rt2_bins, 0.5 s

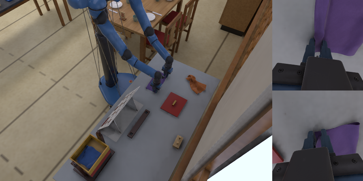R 591 -170 23, -2 0 -100, -100 1 2, 19. L 587 53 21, -2 1 -100, -100 1 2, 17. Base. Camera 1024 -1156 1531, -32 48 -82, 84 55 0

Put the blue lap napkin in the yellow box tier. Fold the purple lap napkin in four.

0 137 128 140 128 119 128 180 140 128 140 128 119 128 185 128 128 128
